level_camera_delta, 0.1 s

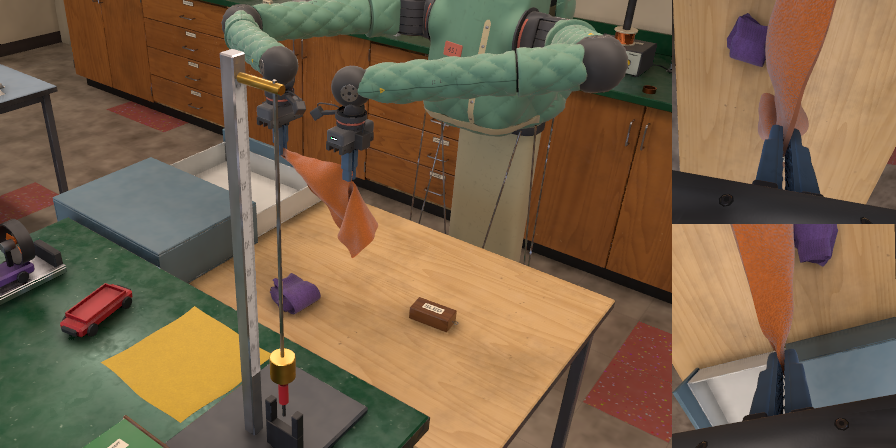R -123 733 1597, 0 100 0, -65 0 -76, 4. L 42 731 1457, 0 100 0, 65 0 76, 5. Base. Camera 1065, 1 51 86, 100 -2 0

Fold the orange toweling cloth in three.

R499500501500500500496 L495500504500500500495 B500500500
